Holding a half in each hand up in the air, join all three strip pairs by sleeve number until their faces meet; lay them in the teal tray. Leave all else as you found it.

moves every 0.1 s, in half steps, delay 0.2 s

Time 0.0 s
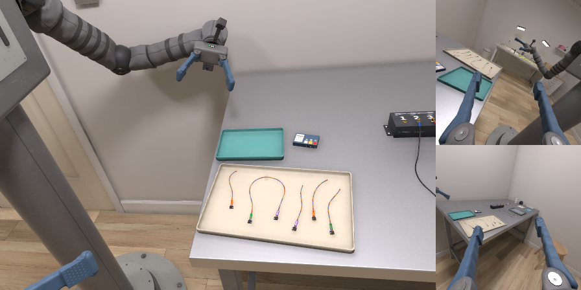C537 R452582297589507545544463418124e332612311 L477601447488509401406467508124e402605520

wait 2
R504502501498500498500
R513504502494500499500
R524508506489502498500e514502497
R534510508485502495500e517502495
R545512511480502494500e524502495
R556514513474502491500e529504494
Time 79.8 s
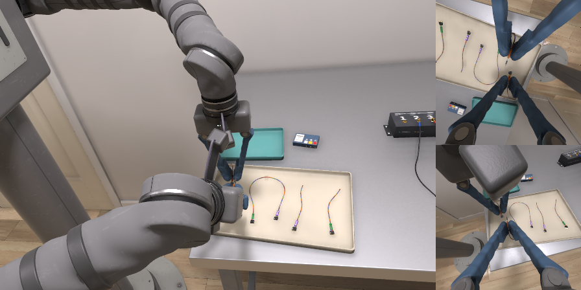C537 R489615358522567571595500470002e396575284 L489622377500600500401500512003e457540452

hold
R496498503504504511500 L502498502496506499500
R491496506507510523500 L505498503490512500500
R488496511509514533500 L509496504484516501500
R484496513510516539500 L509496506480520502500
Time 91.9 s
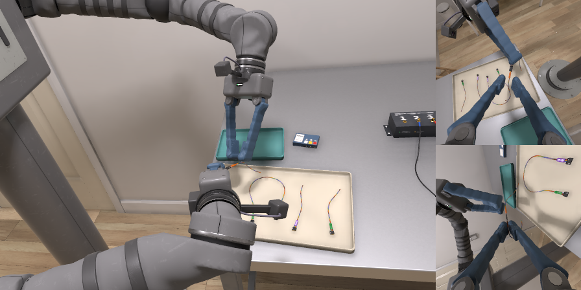C537 R481611372494539592498592461002e403582295 L494612380475577441427525564016e457555483

R501470549460506485500 L594488522490460512500
R501478555458506484500e525474503 L596492520490458512500
R501490557458506484500 L598494521488458513500
R502500561458506484500 L598492519488458511500
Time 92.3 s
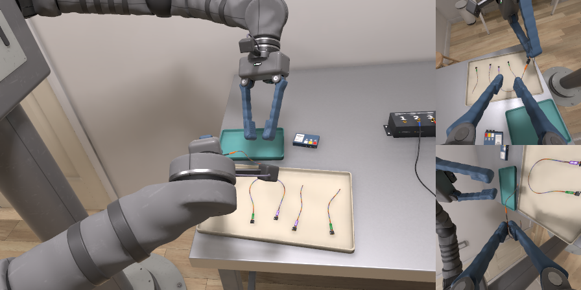C537 R481607379500556583503583444002e405578293 L507606386481573434416523550026e457554485

R502508563460506483500 L598492521490458510500
R501512565460506483500 L598492519490458510500
R501512565458506484500 L600494521490456510500
R501512565458506484500 L598494519490458510500
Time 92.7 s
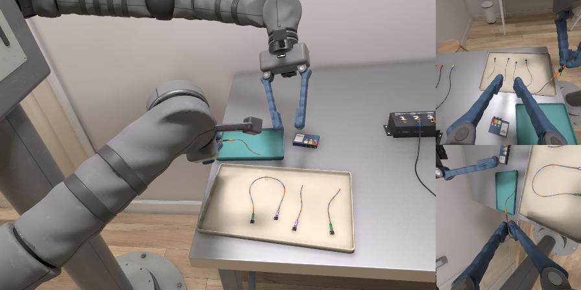C537 R481606390510575565509564424002e413573297 L525605390494567426405518524026e457555480

R502512563458506484500 L591494519492460510500
R500512563458506486500 L576494515493466507500
R502510563458506484500 L551496510
R500510563458506484500 L527498505498488500500
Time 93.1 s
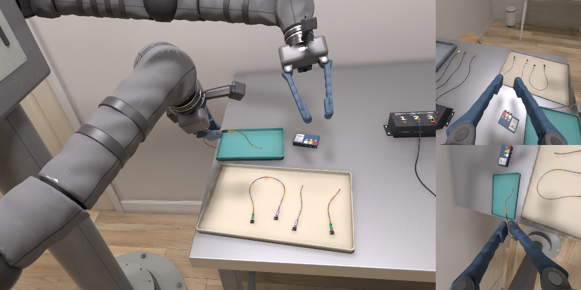C537 R481608400518586548511546412002e421569303 L539604393506563423401513503026e458554474

R502510561460504485500
R500508553465504487500e556446587
R501504536476504491500e539458562
Re520474531
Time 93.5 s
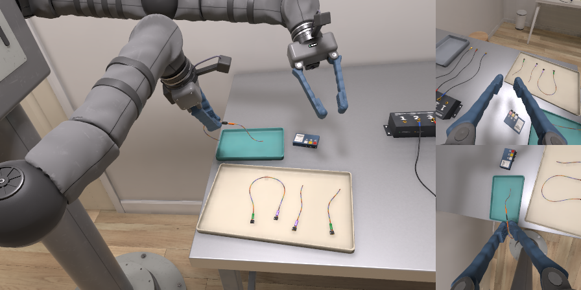C537 R482610410527593525511523403002e432561317 L545603394512562422401511493026e458553469

hold
hold
hold
R507524503e502496502 L502502500497488505500
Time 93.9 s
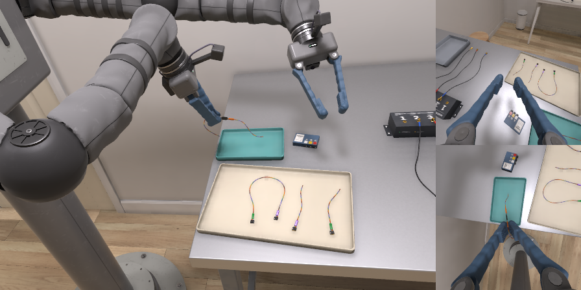C537 R482611415531594515510513401002e437556325 L545603394513562423401512493026e458553470

R516546509e502504510 L502500500493474507500
R533554524 L502500502490464510500
R546548538 L502496502490462510500
R558538544501500496500e514504552 L502498502490462510500e484534564
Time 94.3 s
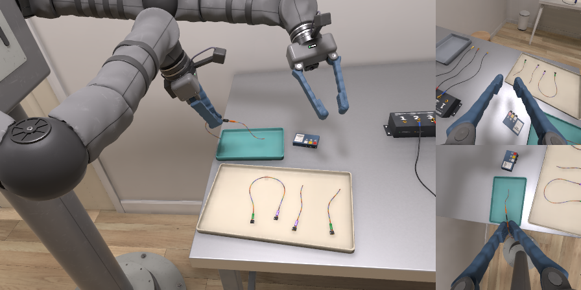C537 R483614415531594515510512401002e437556326 L546604394516562423401509487026e458555474

R563536542502500491500e512500551 L502498502490464510500
R566536534503500483500e507502537 L502498502491474508500
R566538524504500479500e503506526
R559540511505500475500e498512511
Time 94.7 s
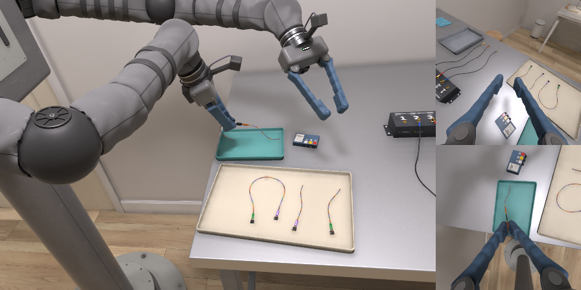C537 R491621422532594515510512401002e439557334 L546603394529559425406503466026e455560486

R549542502506500476500e496514501 L500500500
R540542494504500479500e495512495
R531540490503500483500e495514493
R518530490
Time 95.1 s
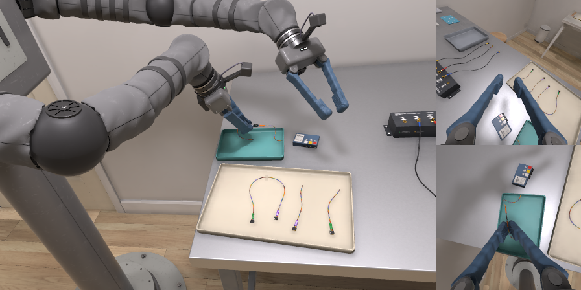C537 R501628425543589517512513402002e440558338 L546603395533558425408500460026e454561488

hold
L500500500500498500500
hold
hold
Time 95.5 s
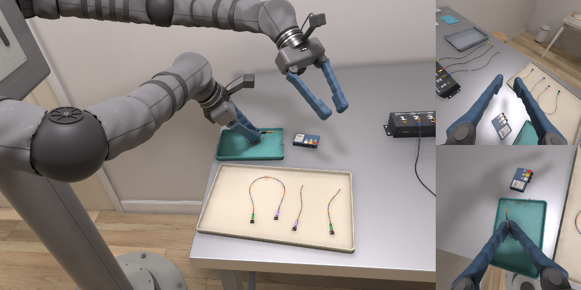C537 R505634423549585518513514402002e439560337 L546603394533558425408500460026e454561488

hold
hold
R500500500500500500510
R500500500500500500507
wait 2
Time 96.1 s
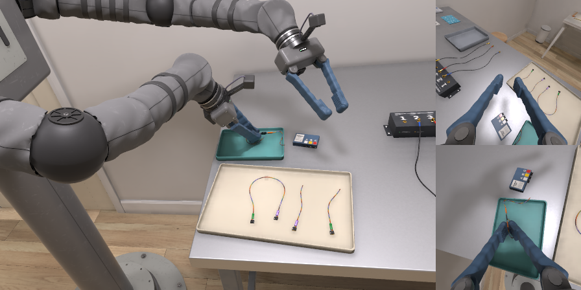C537 R505634423550585518513514402002e439560337 L546603394533558425409500459026e454561489

hold
hold
R498488498500500500519
R495468497
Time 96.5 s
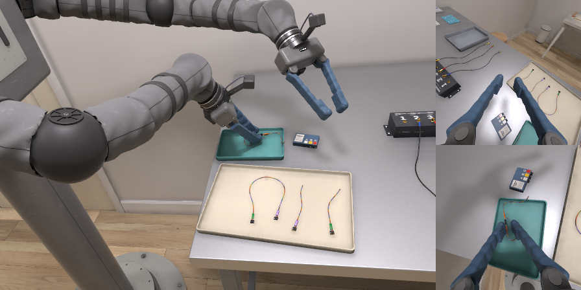C537 R505634423550585518513514402013e439560337 L546603395533558425409500459026e454561489

R491448496
R487438496
R487444496
R491464498
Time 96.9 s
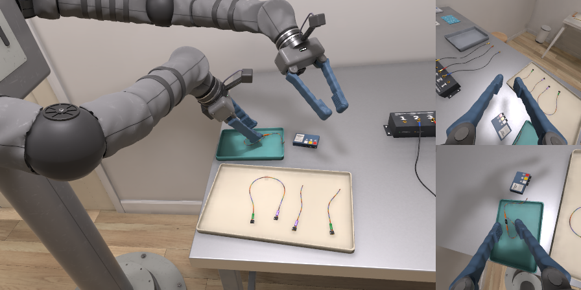C537 R504628423550585518513514402032e439558336 L546603394533558425409500459026e454561489

hold
hold
hold
hold
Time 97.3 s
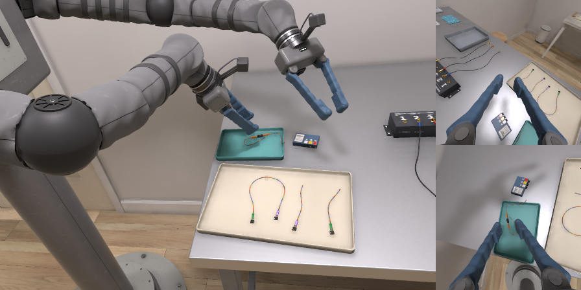C537 R503622422550585518513514402032e440554334 L546603395533558425409500459026e454561489

hold
hold
hold
hold
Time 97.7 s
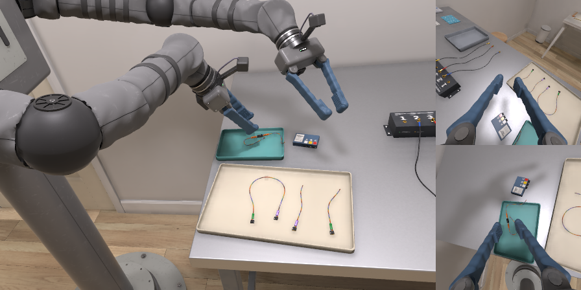C537 R503622422550585518513514402032e440554334 L546603394533558425409500459026e454561489

hold
R487500476498504500518 L488506492502504500495
R476502450496510503500 L476512482504506501500
R461502418495516505500 L459520469507508503500
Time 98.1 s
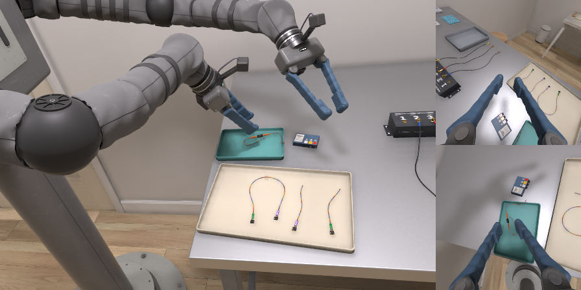C537 R503622422550585518513514402032e440554334 L546603394533558425409500459026e454561489

R454502401495518505500 L449524461507510503500
R448502392493520505500 L440528457509512502500
R445504388493522507500 L438528455509512502500
R445504388493522507500 L436530456509512504500
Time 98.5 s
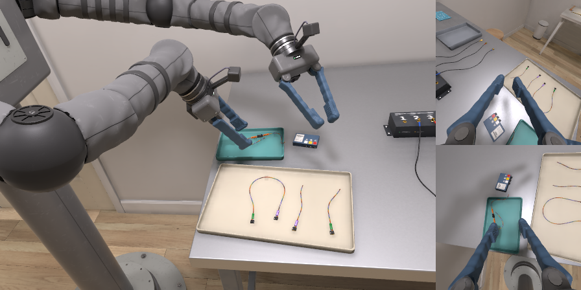C537 R497623409549586512504511401050e438552325 L540606390529560426407500463021e454562488

R445504387493522507500 L436530456509512504500
R445506388491524508500 L436530454509512504500
R449510396491524508500e470478441 L436530454509514504500
R460526420491524508500e486478468 L438530455511514502500
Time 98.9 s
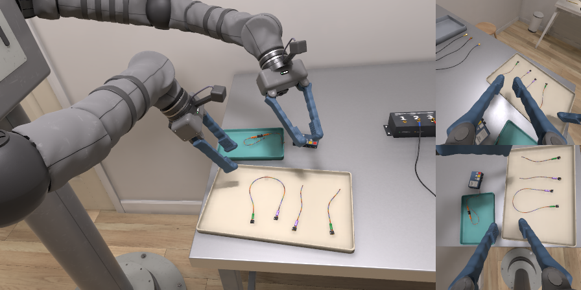C537 R488623390547588503491508401050e433550312 L529611382523565427405501470021e454563488

R475542446491524508500e502480498 L440528457509512502500
R486552472491522508500e517486525 L448524461509510502500
R496550489493520505500e523490536 L457520470507508503500
R497536496e518492529 L471514479
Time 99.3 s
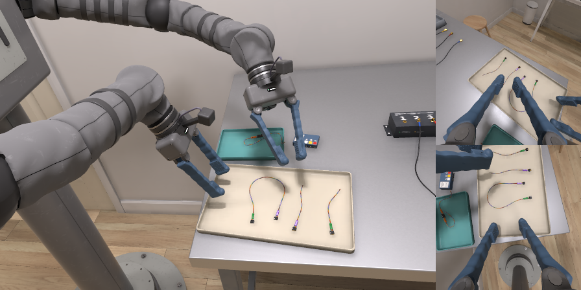C537 R481628377543590493477503403050e429547305 L519616374517569429403501477021e454563485

hold
hold
hold
hold
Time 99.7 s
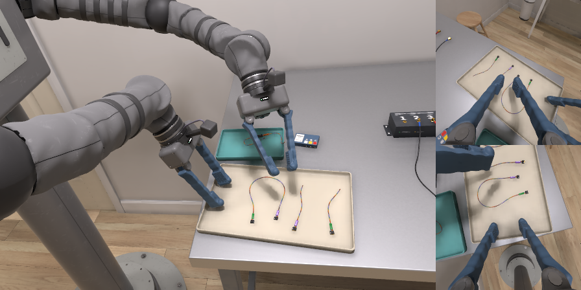C537 R481633377541590488471500404050e432545309 L515618371515571431402500479021e455563482

R494500501
R485500505
R473500509e505488505
R463500511e508478511
R456500515e511478512
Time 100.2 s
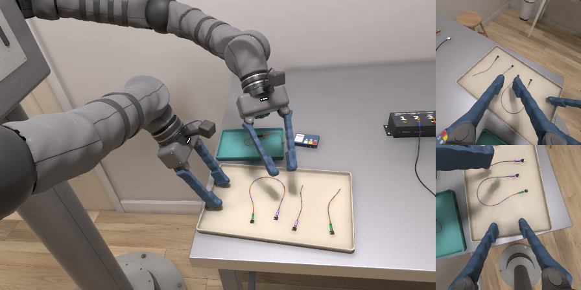C537 R479634377541590488471500404050e432545309 L514618371514571431402500480021e455563482

R450500516
R448500516
R450500516
R450500516
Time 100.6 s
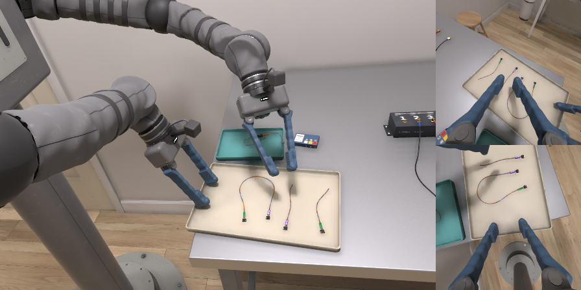C537 R472634379541590488471500404050e434542311 L514618371514571431402500480021e455563482

R452500516
R465500511
R481500506
hold
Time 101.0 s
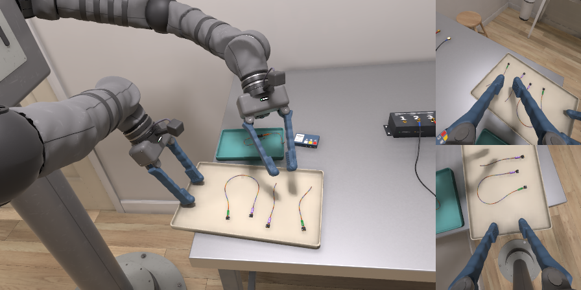C537 R464633382541590488471500404050e434543312 L514618371514571431402500480021e455563482

hold
hold
R513478493502500502460 L502504498
R529458482506498501490 L503510493
R559454460516494499460 L504514489
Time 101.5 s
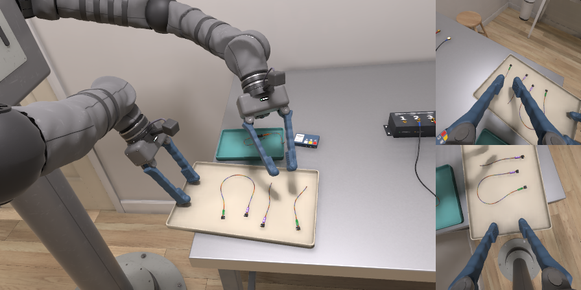C537 R463633382541590488471500404050e435543313 L514618371514571431402500480021e455563482

R581466437528490497460 L506518489
R596476420535488493482e406508374 L507520486
R603480412539486492500 L507522484
R603480412539484492500 L507522486
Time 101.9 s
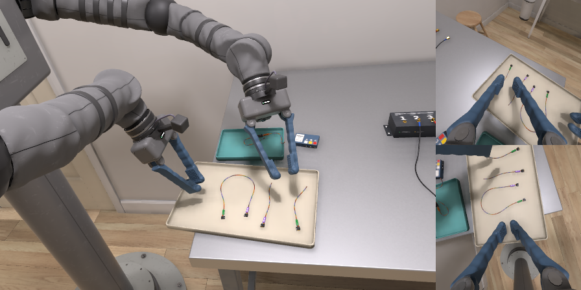C537 R470627377541591495473507404010e429540303 L515620370514571431402500480021e454564480

R605480410539484492500 L507524486
R605478410541484490500 L509524484
R605480412541486490500 L509522486
R601488421543486489500 L509520484
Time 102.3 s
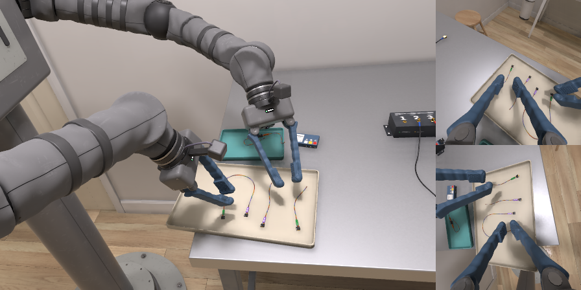C537 R487624363543588519482529406003e414542285 L516624367514571431402500480021e454566476

R593502437543486489500 L508520488
R568524470538488488500 L506520489
R541544502531490490500 L504518491
R518540517519494494500 L503512493
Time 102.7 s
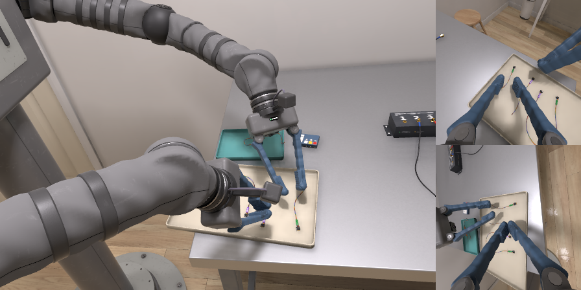C537 R505623349543578545492553416000e407550281 L518628365514571431402500480021e453568470

hold
R503508505504500497500 L502500498
hold
R500502500
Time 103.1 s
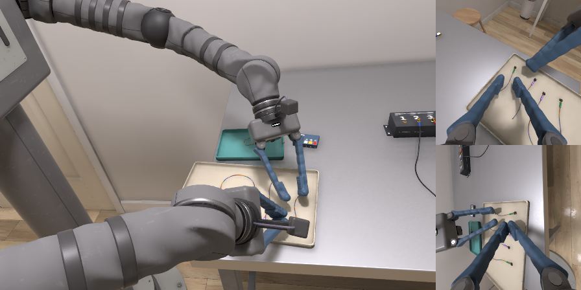C537 R509628351544571555497562422000e407556283 L518630364514571431402500480021e453569469

hold
hold
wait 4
R518502498 L502504500
R538506495 L502508500500498500500
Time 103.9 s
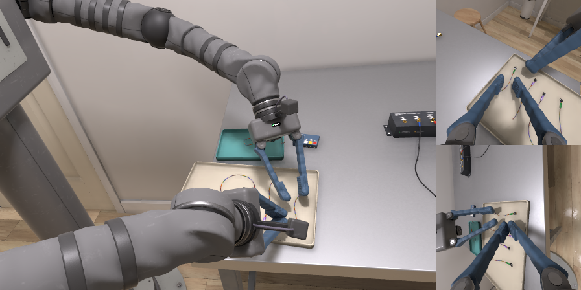C537 R509628351545571555497562422000e407557283 L519630364514571431402500480021e453568469

R554510493 L504510497500496500500
R558512493 L504512497500494500500
R546520497 L504510497
R531524502 L502510500500496500500
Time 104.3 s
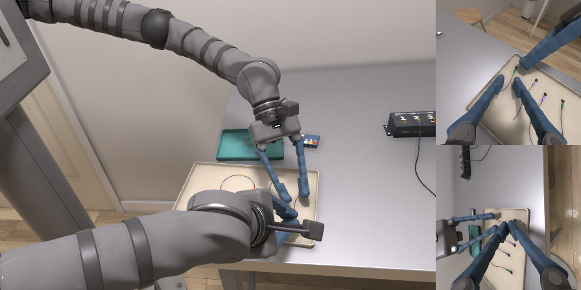C537 R515629350544571555498562422000e410558286 L519631364515571431402500478021e453569468

R515522505 L502508500
R507516503 L500506500500498500500
R502510500 L500504498
R500508498
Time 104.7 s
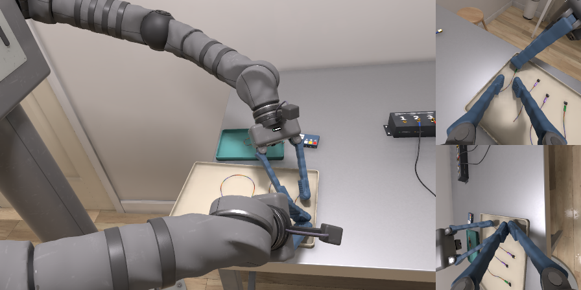C537 R520633350544571555497562422000e415561292 L520633363517571431403500476021e452570468

L500500498
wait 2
L500500498
R499504496 L499502496
R499504494 L499504496
L500506498
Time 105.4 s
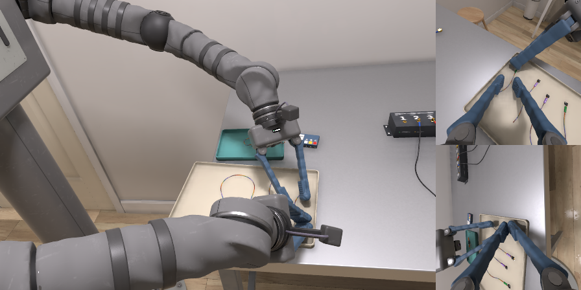C537 R520633350545571555498562422000e415562292 L519633363517571431403500476021e452570467

R499504494
hold
hold
hold
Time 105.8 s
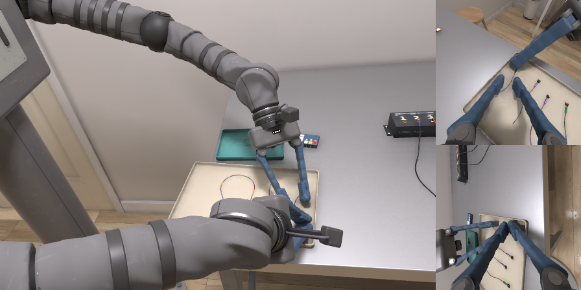C537 R520633350545571555498562422000e415562292 L519633363517571431403500476021e452570467

hold
hold
hold
hold
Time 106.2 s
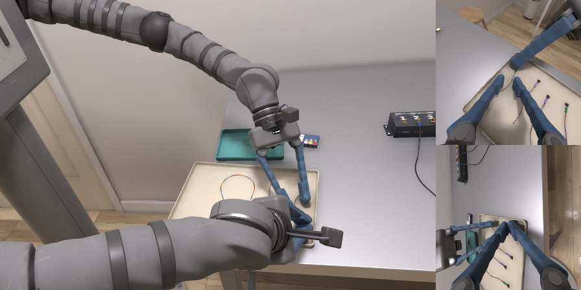C537 R520633350545571555498562422000e415562292 L519633363517571431403500476021e452570467

hold
R500504498
hold
hold
hold
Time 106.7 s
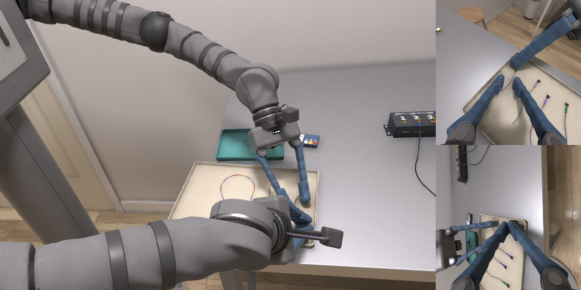C537 R520633349545571555498562422000e415562292 L519634363517571431403500476021e452570467

R498504498 L500502500
L500502500500500500479
hold
hold
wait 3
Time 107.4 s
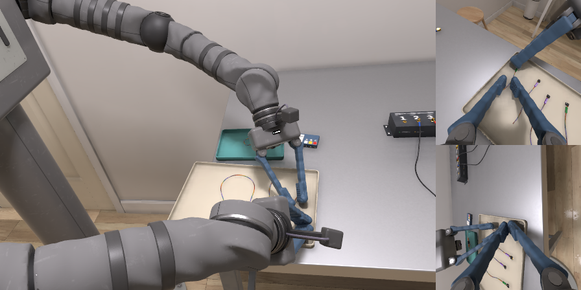C537 R520633349545571555498562422000e415562292 L519634363517571431403500476000e452570467

R500502498
R499496494
R498490490
R498488490
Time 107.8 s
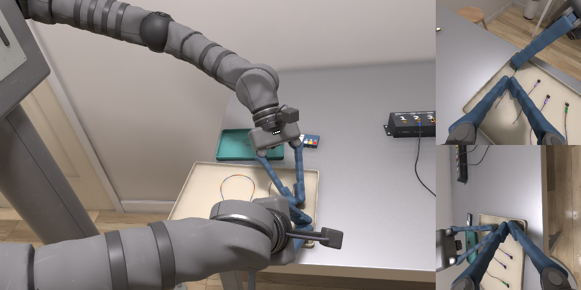C537 R520633349545571555498562422000e415562292 L519634363517571431403500476000e452570467

hold
hold
hold
R496482491503502504526 L500494500
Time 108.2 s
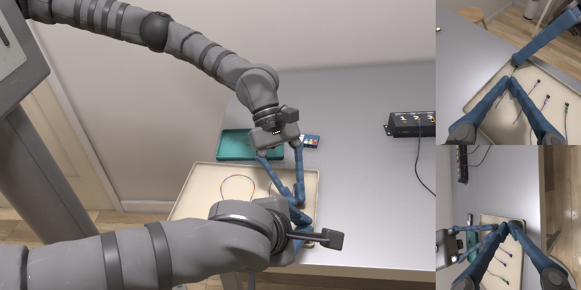C537 R520632348545571555497562422000e414561291 L519634363517571431403500476000e452570467

R491466484505506507500 L500484502
R479458488509514515500 L501474504
R469462500513522522500 L499466504502500500500
R463468511516528527500 L497456505504500501500
R462470516518530529500e485464476 L493448504507500503500
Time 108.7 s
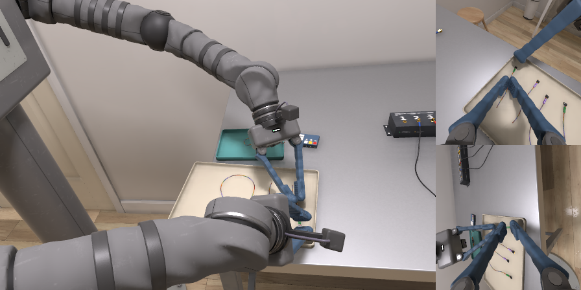C537 R519628346544571555493564424021e413558289 L519632363517571431403500476000e452569468

R461472520520530531500 L488444502507500503500
R461472520520530531500 L488442502509502502500
R461472520520530531500 L487442505509502502500
R461472518518530531500 L485442505509502502500
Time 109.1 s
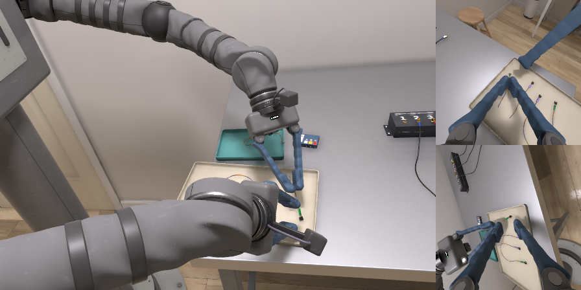C537 R512622349541573555467568435026e409551284 L518623363517573434403500476000e455562471

R461470518518530529500 L479446506509500502500
R461472520518530529500 L473448507509500502500
R461472518518530529500 L467452509509500502500
R461472520520530531500 L462458512509502502500
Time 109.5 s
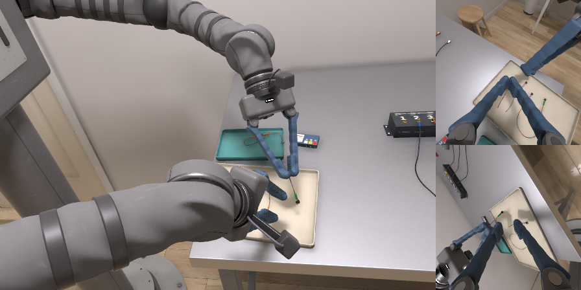C537 R506618351539573556447567448026e407548281 L516614364516576437403500476000e457557473

R461470520520530531500 L456464513509502504500
R461472520520530531500 L452468516509500504500
R461472520518530531500 L449472518509500502500
R461472520518530531500 L447476519509500502500
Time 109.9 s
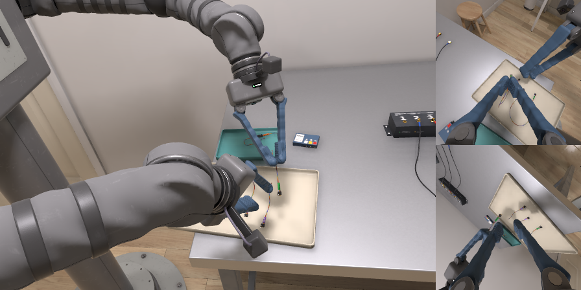C537 R499613354537574557428561467026e404545278 L510607366515579441403500476000e458550477

R461472520518530531500 L447478519509502502500
R461472520518530529500 L446478517509502502500
R463472518518530529500 L446480517509502502500
R463472520520530529500 L447478519509502502500
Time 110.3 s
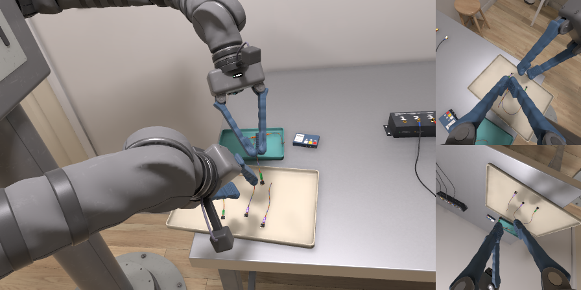C537 R493608358534574559414550487026e402542276 L501602369514582444403500476000e459545482

R466476523520530531500 L451480518509500504500
R472480526520530531500 L454480517509500504500
R486490531518528529500 L462484512
R498502533515526526500 L469488510504502501500
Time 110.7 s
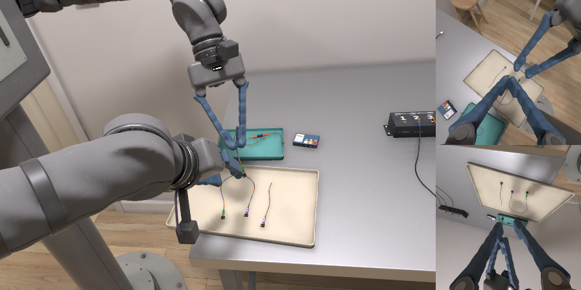C537 R487604361532573560407535508026e398540274 L492599372513585448403500477000e459541485

R505506526511516516500 L481492506
R503504514506508509500 L491498504502500502500
hold
R500500500
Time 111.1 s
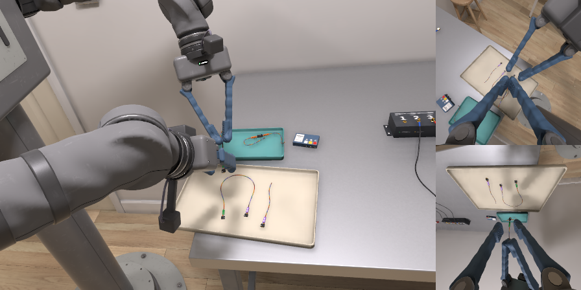C537 R485603366531572562405519524026e400541275 L487596374512586451403500477000e459538487

L500500500
hold
hold
hold
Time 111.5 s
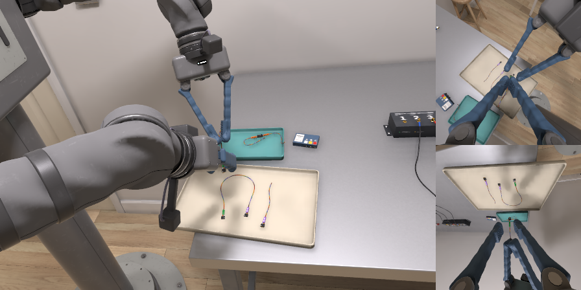C537 R485603366530572563405518526026e400541275 L486596374511587451403500477000e459538487

hold
hold
hold
hold
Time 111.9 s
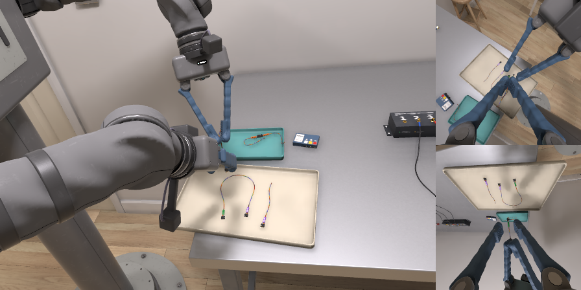C537 R485603366530572563405518526026e400541275 L486596374511587451403500477000e459538487

R500502502500508498490 L498500500500490500500
R501502504501518494500e491490494 L498500498500480500500
R499502506500524492500 L496500499500470500500
R500500508500528492500 L493498497500466500500
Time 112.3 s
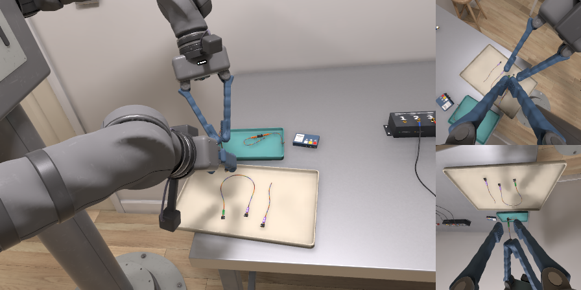C537 R485603366531572563405518526026e400541275 L486596374512587452403500475000e459538487

R500502508500528492500 L493498497500462500500
R500502508502528491500 L493498497500460500500
R504504511502526491500 L493500497500460498500
R507504515502522491500e501530504 L493500497500460500500
